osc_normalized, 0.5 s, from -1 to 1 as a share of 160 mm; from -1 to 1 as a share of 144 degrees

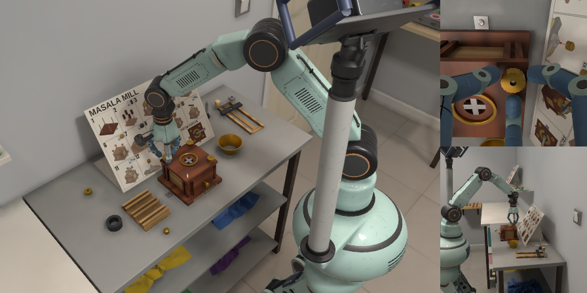R 473 266 123, 1 0 -100, 87 -48 1, 32, tips 0 -24 147, 21 12 147, -21 12 147. Base. Camera -310 814 1049, 51 -52 -68, -70 -71 2

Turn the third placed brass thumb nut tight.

[0.014, 0.002, 0.000, -0.002, 0.003, 0.433, 0.55, 0.000, 0.000, 0.000, 0.000, 0.000, 0.000, 0.000, 0.000, 0.000, 0.000, 0.000, 0.000]
